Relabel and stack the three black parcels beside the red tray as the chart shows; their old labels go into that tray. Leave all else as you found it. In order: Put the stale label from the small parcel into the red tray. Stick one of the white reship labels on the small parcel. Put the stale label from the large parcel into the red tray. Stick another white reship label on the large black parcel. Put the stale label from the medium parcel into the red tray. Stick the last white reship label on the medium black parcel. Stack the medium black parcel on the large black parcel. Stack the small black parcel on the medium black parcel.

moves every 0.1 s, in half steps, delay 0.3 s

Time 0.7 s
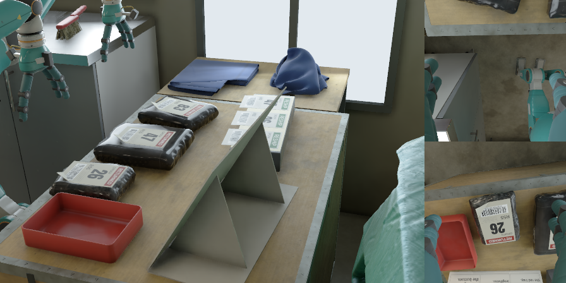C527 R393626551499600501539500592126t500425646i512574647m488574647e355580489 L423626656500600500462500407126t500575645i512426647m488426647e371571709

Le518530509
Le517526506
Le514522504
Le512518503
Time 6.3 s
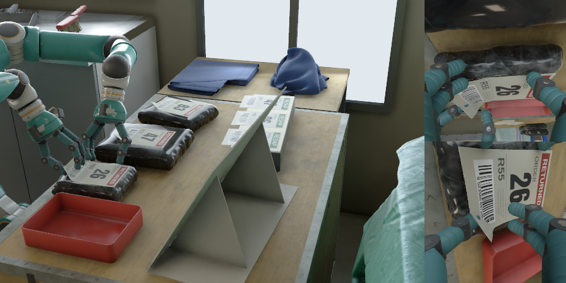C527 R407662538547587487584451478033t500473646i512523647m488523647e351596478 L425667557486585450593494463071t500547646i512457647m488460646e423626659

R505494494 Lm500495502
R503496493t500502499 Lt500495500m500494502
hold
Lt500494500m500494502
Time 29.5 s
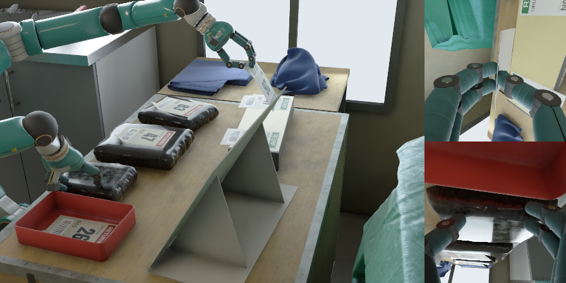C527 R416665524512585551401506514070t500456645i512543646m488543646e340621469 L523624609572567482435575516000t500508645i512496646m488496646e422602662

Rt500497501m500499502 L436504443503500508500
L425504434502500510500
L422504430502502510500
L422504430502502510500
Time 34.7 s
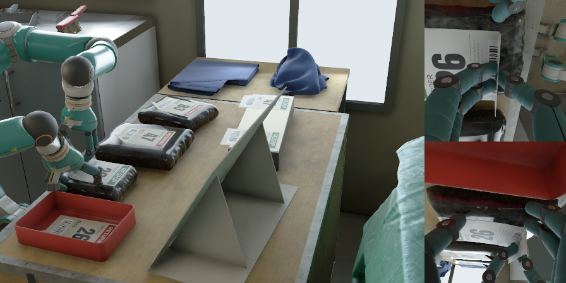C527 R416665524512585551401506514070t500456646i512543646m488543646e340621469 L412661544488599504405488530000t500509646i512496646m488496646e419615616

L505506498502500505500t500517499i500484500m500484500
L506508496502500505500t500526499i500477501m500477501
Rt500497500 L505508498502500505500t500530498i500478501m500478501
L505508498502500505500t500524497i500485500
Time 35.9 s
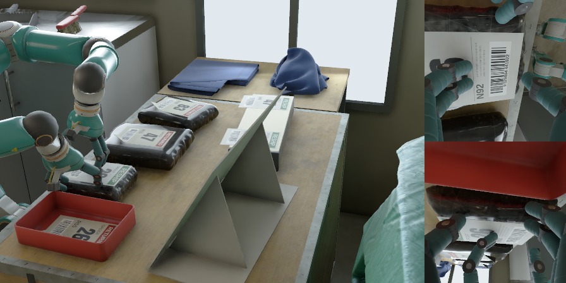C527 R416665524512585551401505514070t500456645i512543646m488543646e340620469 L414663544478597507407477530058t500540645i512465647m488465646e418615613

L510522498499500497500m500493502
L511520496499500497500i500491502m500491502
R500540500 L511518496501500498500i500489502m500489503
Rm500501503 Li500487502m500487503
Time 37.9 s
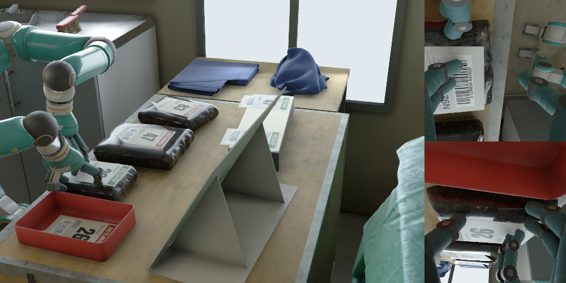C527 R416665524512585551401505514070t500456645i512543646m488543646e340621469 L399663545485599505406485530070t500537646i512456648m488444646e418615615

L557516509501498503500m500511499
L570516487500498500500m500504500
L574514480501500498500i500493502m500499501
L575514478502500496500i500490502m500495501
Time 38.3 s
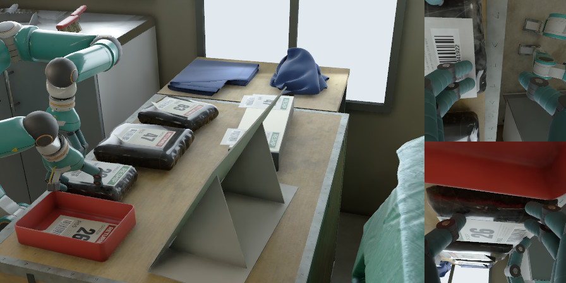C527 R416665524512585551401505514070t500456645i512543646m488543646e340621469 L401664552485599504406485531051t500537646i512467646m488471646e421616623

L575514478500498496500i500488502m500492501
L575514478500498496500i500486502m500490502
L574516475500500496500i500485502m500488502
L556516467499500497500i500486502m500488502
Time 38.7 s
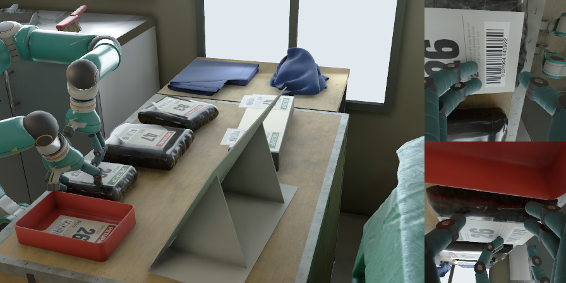C527 R416665524512585551401505514070t500456645i512543646m488543646e340620469 L415665549487599504406487531046t500537646i512472645m488476645e420615621

Rt500499501 L523516456i500486503m500487502
L493516455i500487503m500487502
L469518468i500489502m500489501
L454518485m500492501
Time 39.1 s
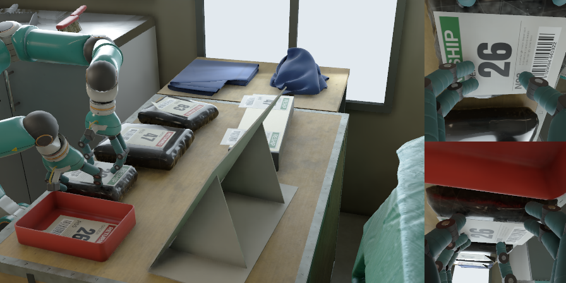C527 R416665524512585551401505514070t500456645i512543646m488543646e340620469 L428665543491600503405490531051t500537646i512467645m488471646e418614614

L445518500503502508500i500497501m500496500
Rt500498501 L447518510i500504501m500501500
L453518515505502509500i500511501m500505500
L465518512i500515500m500506500
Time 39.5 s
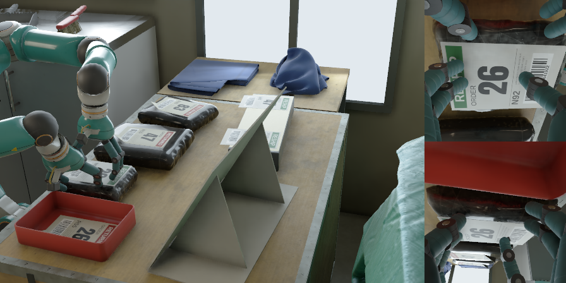C527 R416665524512585551401506514070t500456646i512543646m488543646e340620469 L423664537493600502405493530065t500537646i512453647m488458647e416613609

L481518507i500519500m500506500
Li500521500m500505500
Li500520500
Rt500498500 Li500518499
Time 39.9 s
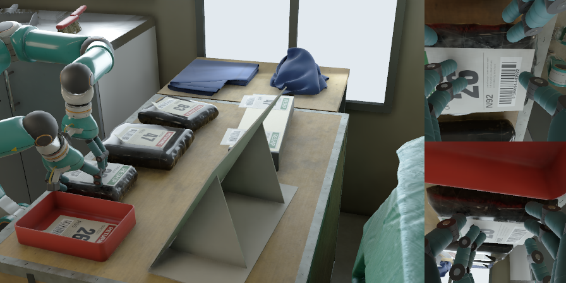C527 R416665524512585551401506514070t500456646i512543646m488543647e340620469 L414664539492600502405491530066t500537646i512448647m488459647e417614612

Rt500506500i500492500m500493501 L499508502t500507500i500503500m500495500
Rt500511500i500488500m500488500 L499488502i500490500m500495500
R497530501t500512500i500488500 L501462503502498505500i500487501m500495500
R497510501t500512500i500488500 L504432502500492504500i500490500m500498500
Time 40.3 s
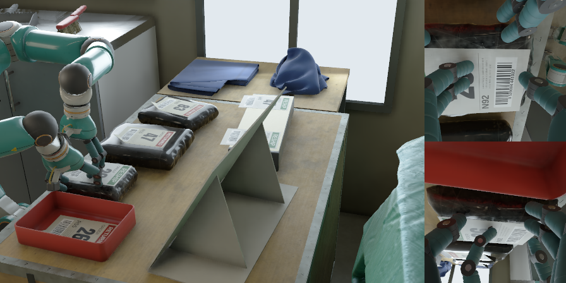C527 R416665524512585551401506514070t500456646i512543646m488543647e340620469 L413665539491600503405490531054t500537646i512470646m488461646e417614612

R498482504496502505500t500512500i500490500m500488500 L506430505502476505500
R495444506499510506500t500512499i500495500m500488500 L509450513503454508500
R496426509500526509500t500505499i500497500m500497500 L511472519503436508500m500501500
R494448513502548514500t500516495i500487496m500488497 L512488521502428510500
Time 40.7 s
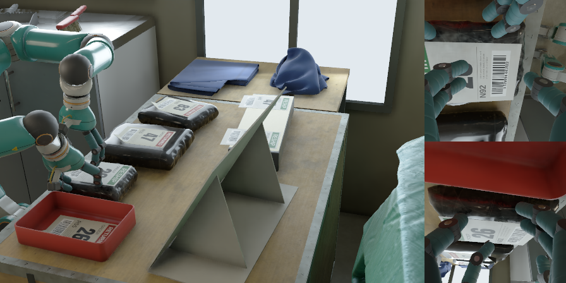C527 R416665524512586550401506514056t500460646i512530647m488535647e340620469 L413656540488599503405488528068t500543646i512460647m488456646e417610612

R491476515502564519500t500505500i500498500m500496500e483468490 L510496520502426510500
R489490519503572521500t500502501 L512498521502426510500e516500545
R489492519503576521500t500506499i500497499m500494499 L511498523502426510500
R489494519503576521500t500499501i500503501m500500501 L511496523503424508500
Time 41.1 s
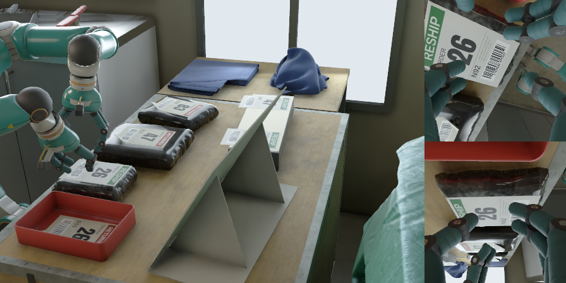C527 R415654525516587547406499533033t500474644i512521646m488526646e339614468 L415649543482598498403482486069t500544646i512457647m488457647e419607617

R489498519505576522500i500503501 L509500522504424511500
R490496522505576522500m500505501 L513498519503426512500
R487496527505574522500m500510502 L516500518504424515500t500503500
R490496526507574519500m500511502 L511500519505424518500t500506500
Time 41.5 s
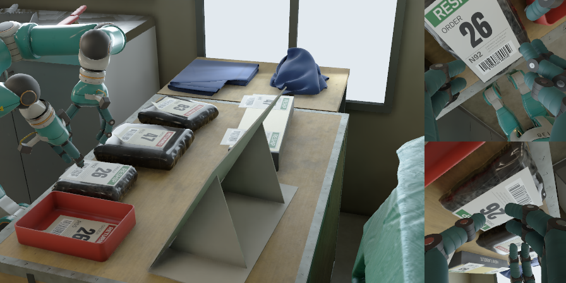C527 R413652529525589537438486577022t500480644i512519645m488518645e337608467 L417648548479597489426477436069t500543646i512457647m488457647e422607627

R491496524508576515500m500511502e518478513 L510502520504426520500t500508500
R490500522509578513500m500508501 L511504523503428521500t500507500
R489502519510578511500m500501500 L512506526504428524500t500502500
R489502519512578508500m500497500 L513506524503430526500t500499500
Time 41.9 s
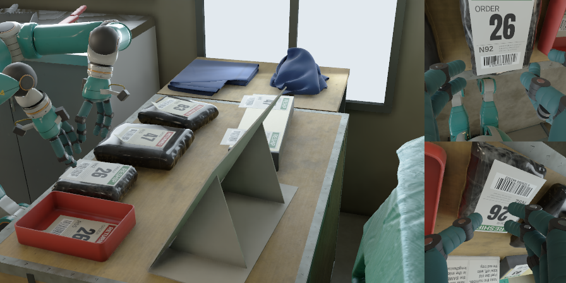C527 R411651533529592525491476597029t500476645i512523647m488520646e339605469 L420648552478595479474474407066t500540645i512457647m488457647e424608637

R489502519513578501500 L513508524505430527500t500498500
R488504521512578499500e521490517 L514506527504430529500
R489504519514578498500e521490517 L512506526502432528500
R490504522515578496500e527494522 L511506523501436525500
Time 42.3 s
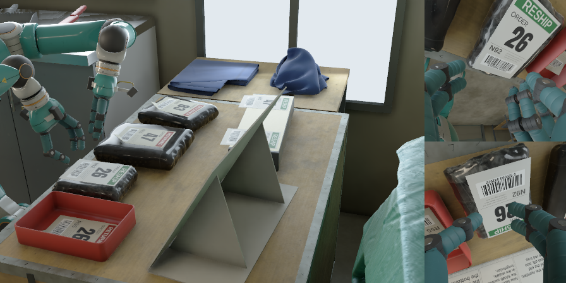C527 R408652537532594514547471583031t500476645i512523647m488526647e343602471 L422649557476592469530476407072t500546645i512457647m488457647e425610648

R489506519513578495500e534500527 L509508519503446521500
R489506519513578495500e536500530 L507504514501462516500
R491504520513576495500e538498536 L505502509501478512500e497496516
R491504520512572497500e538498538 L503500504500490504500e498494510
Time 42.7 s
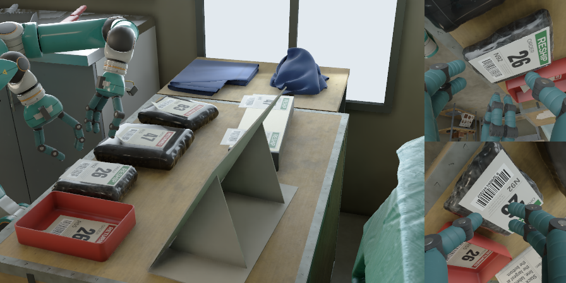C527 R406652540538592503581465548030t500476645i512523647m488524647e348600475 L425650562476588460570487430070t500545645i512457647m488457647e424611659

R492504516511562496500
R495504511508544497500 L500502500
R497502507505526498500
R498500504503512499500
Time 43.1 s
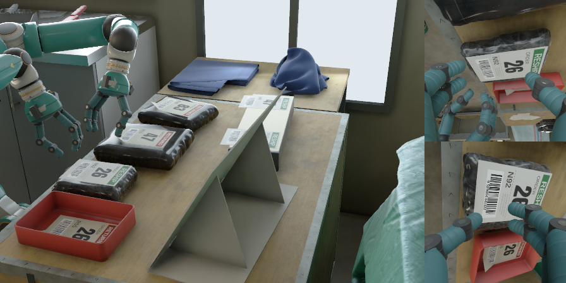C527 R404653545538592488591460488030t500476645i512523647m488523647e356600482 L426650564478586455587496450070t500545645i512457647m488457647e423610663

R500500500500504500500
hold
hold
hold
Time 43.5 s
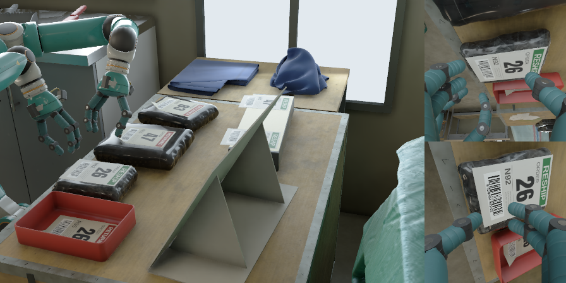C527 R403654546537592483585460466030t500476645i512523647m488523647e359600486 L426650564478586455587496450070t500545645i512457647m488457647e423610663

hold
L497498501
hold
L497498501
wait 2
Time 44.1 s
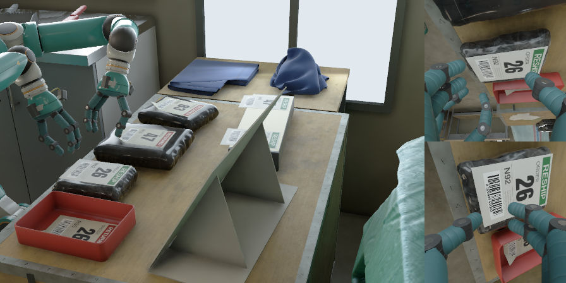C527 R403654546536592482585460466030t500476645i512523647m488523647e359600486 L426650564478586455587496450070t500545645i512457647m488457647e423610663

hold
B501503501
B502509504
B503516507
L503502504 B504523510
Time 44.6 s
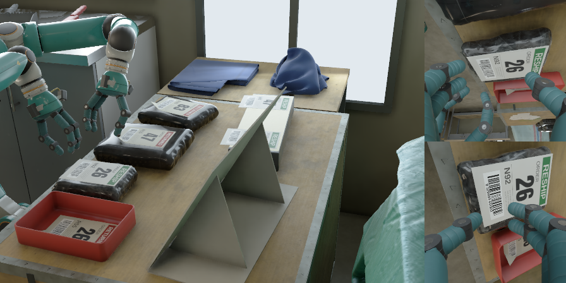C527 R403654546536592482585460466030t500476645i512523647m488523647e359600486 L425650565478586455587496450070t500545645i512457647m488457647e423610664

B505528512
B505532514
B505534515
B506533515
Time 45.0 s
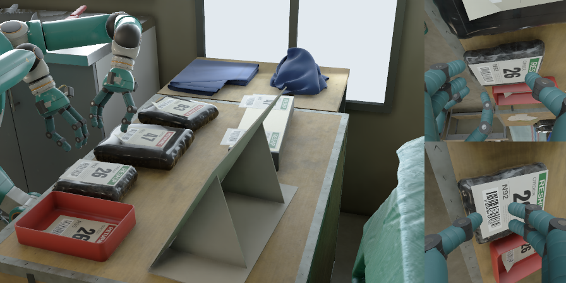C527 R406654551537592483585460467030t500476645i512523647m488523647e365600492 L429650570479586454587496451070t500545645i512457647m488457647e425610671

B506531514
B505528512
B504523510
B503516507
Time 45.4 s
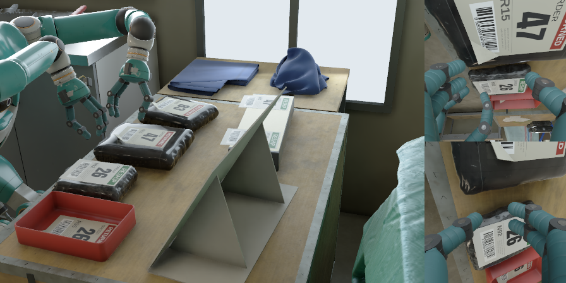C527 R416654568537592485587460471030t500476645i512523647m488523647e377600508 L437650588481586453589496455070t500545645i512457647m488457647e429610689

B501509504
hold
hold
R498500499
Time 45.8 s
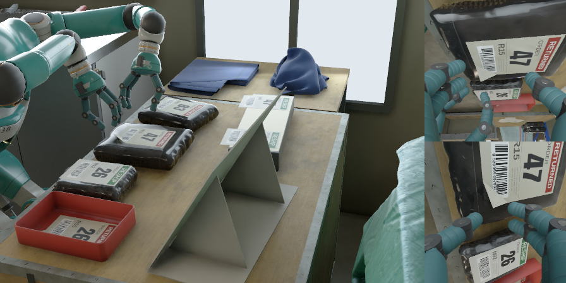C527 R424654583538592486588460474030t500476645i512523647m488523647e386600519 L445650604482586453591496459070t500545645i512457647m488457647e432610702

hold
hold
hold
hold
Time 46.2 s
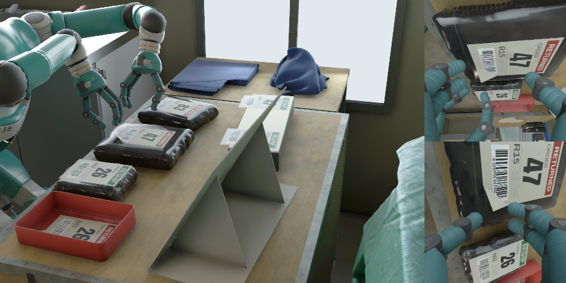C527 R424654584538592486588460474030t500476645i512523647m488523647e386600520 L444650604482586453591496459070t500545645i512457647m488457647e432610703

R501504498499500497500 L513514506
R502508496500500496500 L525530512
R502510496501500494500 L533540515500502500500
R502508496499500493500 L536544517
R499508497498500495500 L532544517
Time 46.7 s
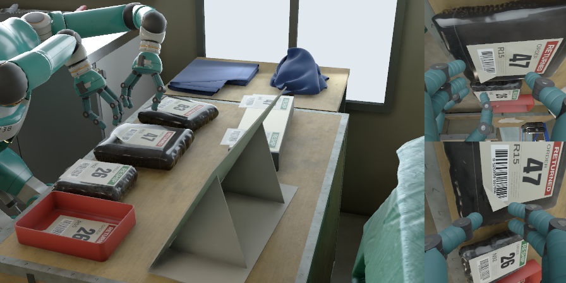C527 R424654584538591486588460474030t500476645i512523647m488523647e386600520 L445650604483586453591496459070t500545645i512457647m488457647e432611703

R501510498500500496500 L524542514
R502510496501500494500 L514534507
R503510495501500494500 L506530501
R507516494499500493500 L501526498501500498500
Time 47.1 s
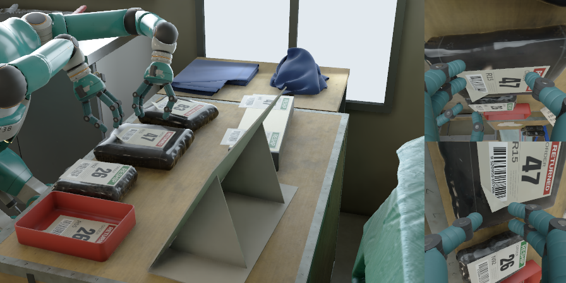C527 R424656583542589485585455474030t500476645i512523647m488523647e386602519 L453660608482586453590496458070t500545645i512457647m488457647e432615704

R515522496 L499528502
R521520497499500497500 L499528502
R524512496
R524506496 Lt500500501i500499500m500500501
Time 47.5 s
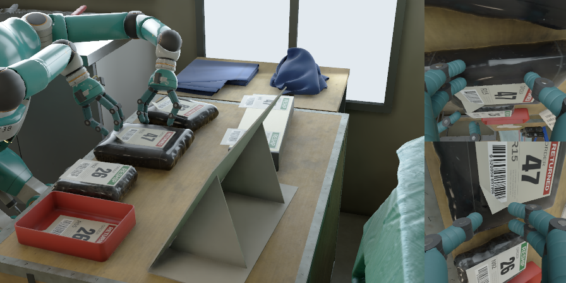C527 R425658582547587485583451474030t500476645i512523647m488523647e385604518 L455665609483586452591495458069t500544645i512457647m488457646e432618704

R523502498
R523500498
R524500500 Lm500500502
R525500503
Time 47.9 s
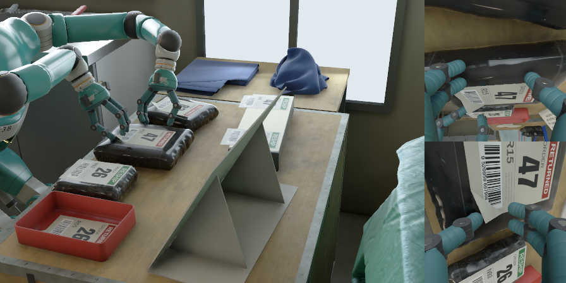C527 R429661581548587485583450474030t500476645i512523647m488523647e386606518 L455665609483586452591494458070t500544645i512457646m488457646e432618704

R523500507t500503500 Li500499501m500499502
R522498515t500504500
R520500523t500505500
R519500531t500506500 Li500501500m500497502
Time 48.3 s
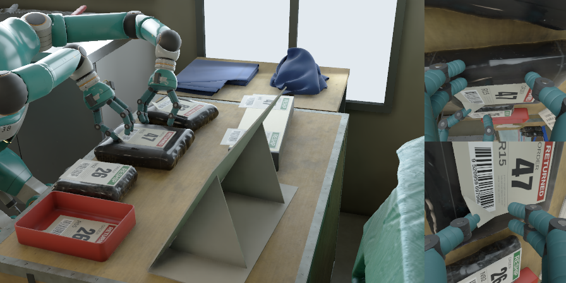C527 R432660581547587485583451475033t500473645i512523647m488523647e386606519 L455665609483586452591494458070t500545646i512457646m488458646e432618704

R516500532t500507499e517496526 Lm500496502
R513498528e514496522 Lt500498501
R509498518t500500499e509494518
R506496505t500498500e504498506 Lt500497500m500495501
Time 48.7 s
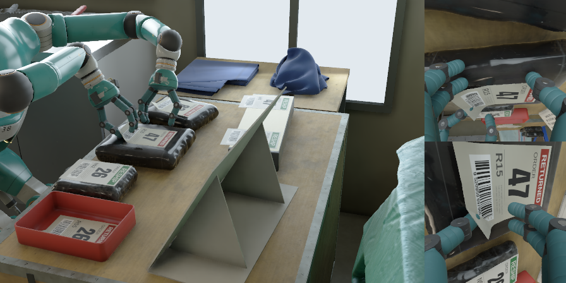C527 R435660584547587485583451475033t500473646i512523647m488523647e389606522 L455665609483586452591494458071t500546646i512456647m488459646e432618704

R505496494e497494496
Re496496494 Lm500495502
Lt500497500m500494502
R501502498
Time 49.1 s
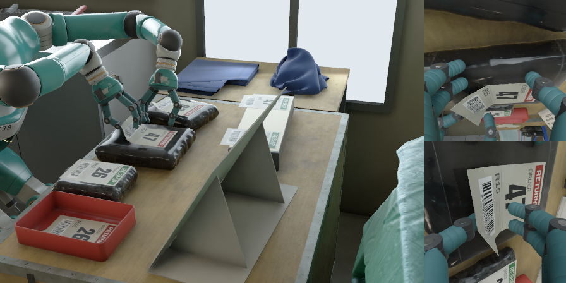C527 R437659589548587485583450474028t500478645i512523647m488523647e391605526 L455665609483586452591494458070t500545646i512457647m488459647e432618704

hold
Lt500497500m500494501
hold
Lm500493501
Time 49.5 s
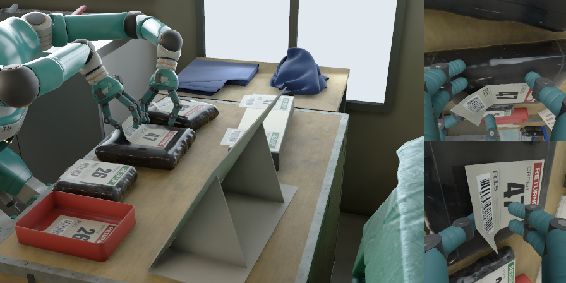C527 R437659588548587485583450474030t500476645i512523647m488523647e390604525 L455665609483586452591495458070t500545646i512457647m488458647e432618704

R503502499 Lt500497500
hold
hold
hold
R504500497t500505500i500495500m500494500 L494530499m500493501
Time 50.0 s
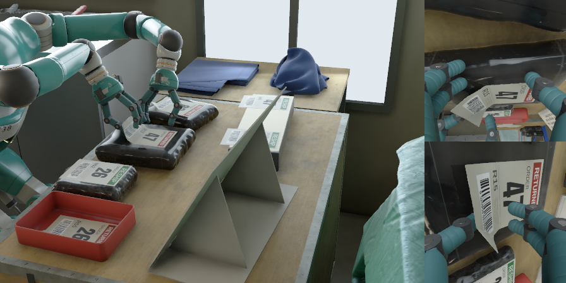C527 R437659588548587485583450474030t500476645i512523647m488523647e390604525 L455665609483586452591495458070t500544645i512457647m488458646e432618704

R505500498 L494532499m500492501
R505500498t500505500i500495500m500494500 Li500500499
R507500499t500505500i500495500m500494499
Rt500505500i500495500m500494499 Lm500492502
R505500498t500505500i500495500m500494500 Lt500497501
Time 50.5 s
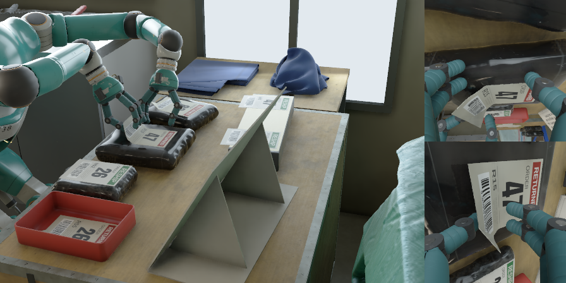C527 R438659588548587485583450474023t500480645i512520647m488520647e390604525 L455665609483586452591495458070t500544645i512457647m488458646e432618704

R505500498t500505500i500495500m500495500 Li500500501
R508500497t500505500i500495500m500495500
R508500497t500505500i500495500m500495500
R506498496t500505500i500495500m500495500
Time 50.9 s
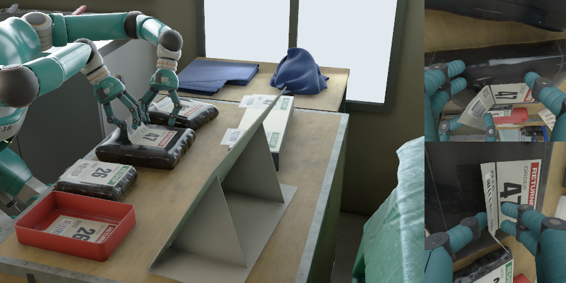C527 R438658587548587485583450474011t500485645i512514647m488513646e390604525 L456665609483586452591495458070t500544645i512457646m488457646e432618704

R508496497t500505500i500494500m500495500
R511494496t500505498i500495498m500495498 Lt500498500
R515490496t500516491i500487493m500488493
R520484494t500525483i500480488m500481488 Lm500492501
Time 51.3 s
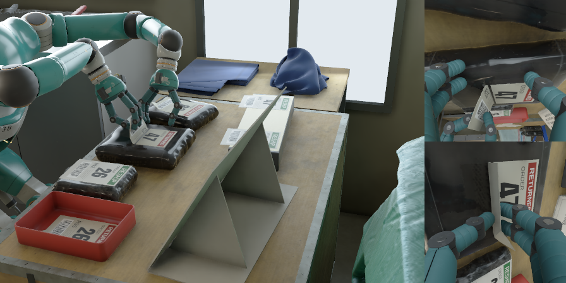C527 R439658587548587485583450474000t500491645i512508647m488507647e390604525 L456665609483586451591494458069t500544646i512457647m488457647e432618704

R523478493t500527482i500479488m500480489
R526478492i500478488m500482491
R530478492t500525484m500484492
R530476492500498500500m500486492
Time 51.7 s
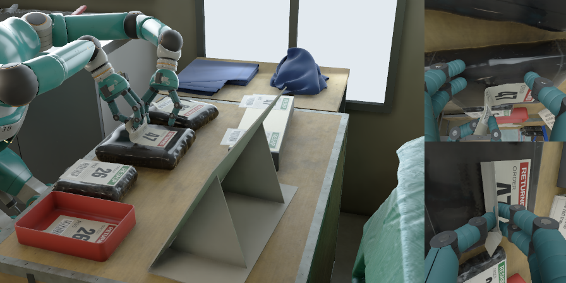C527 R442656586548587485583450474000t500494644i512506646m488503645e390603525 L456665609483586452591495458069t500544646i512457647m488457647e432618704

R530474492 Lm500491501
R530474492 Li500500499
R528470491
R528472491 Lt500499500
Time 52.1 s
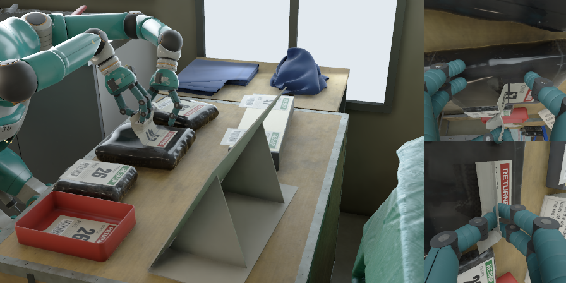C527 R448650584548587485583450474000t500495644i512506646m488501644e390601526 L456665609483586452591494458069t500544646i512457647m488457646e432618704

R528472491
R526470492
R523466493
R519456493
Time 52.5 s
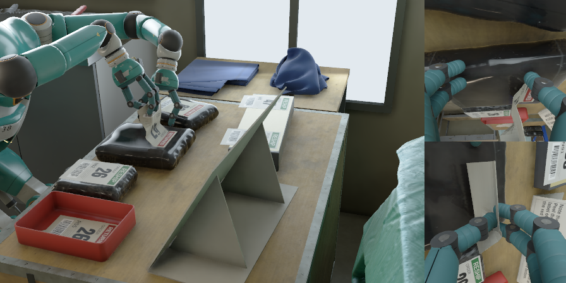C527 R454644582548587486583450474000t500495644i512506646m488501644e390599527 L456665609483586452591494458069t500544645i512457646m488457646e432618704

R513450495e498470510 Li500500501
R509442495e497464512
R505446498e496470509
R503460499
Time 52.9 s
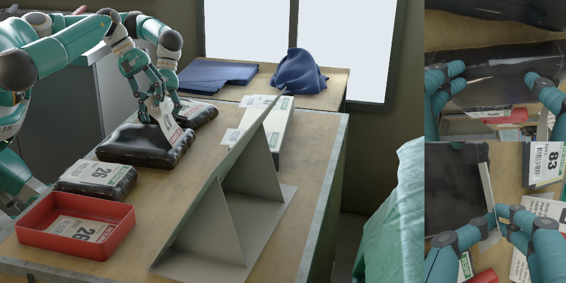C527 R458637581548587486583450475000t500495644i512506646m488502644e390596528 L456665609483586452591495458070t500544645i512457646m488457646e432618704

R503480499i500478487m500485492
Lt500499501
R503502499
hold
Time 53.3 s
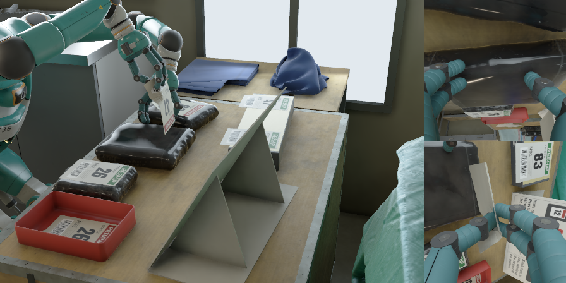C527 R460625581548586486583450475000t500496644i512506646m488502644e390589530 L456665609483586452591495458070t500544645i512457647m488457646e432618704

R500502496
R496502480 Li500501500
R487502461 Lm500490502
R477504436499502502500
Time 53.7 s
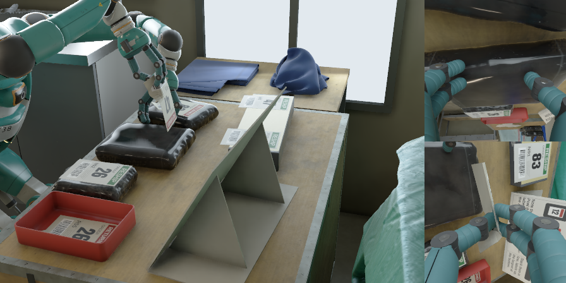C527 R460624581548586486583450475000t500495644i512505645m488502645e390589531 L456665609483586451591494458070t500544646i512457647m488457646e432618704

R471504416
R466504404e443504424
R463504401502502501500e436504425 Lt500499500
R463504401e429504429 Lt500500499m500490501
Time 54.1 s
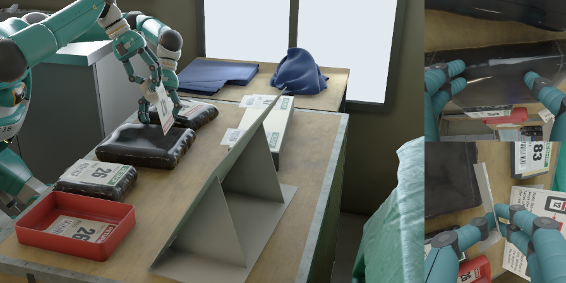C527 R456624573548586485583450474000t500495644i512505645m488502645e386590524 L456665609483586451591494458069t500544646i512457647m488457647e432618704

R464506399 Lt500500499
R464504399499502502500 Lt500500501
R461504400 Lt500500501
R463504401 Lm500489501
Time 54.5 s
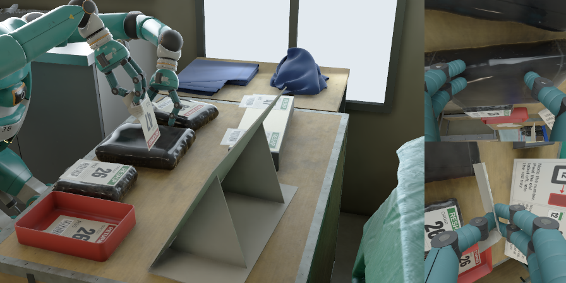C527 R449625555548586485582450473000t500495644i512505645m488502645e372591508 L456665609483586451591495458069t500544646i512457647m488457647e432618704

R464504399
R464504399499502502500e418496468
R463504401
R463504401500502500500i500478487m500486493
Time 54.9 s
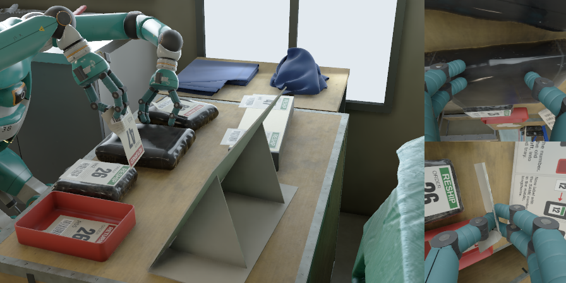C527 R439625531548587484582450473000t500495644i512505645m488502645e356593496 L455665609483586452591495458070t500544646i512457647m488458647e432618704

R464506403
R469504417 Lm500489501
R477502432499502502500
R483506443
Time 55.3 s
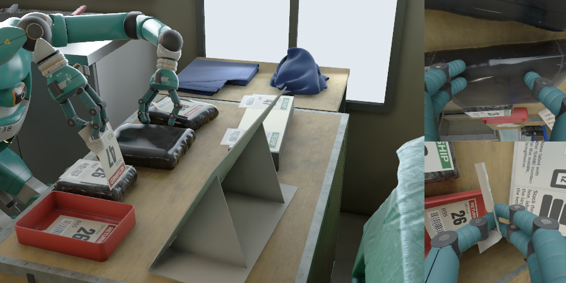C527 R431626510547587484582450472000t500495644i512505645m488502645e338593490 L455665609483586451591495458069t500544646i512457647m488457647e432618704

R485512451 Lm500488501
R497532465
R512552479
R519564487500500500500
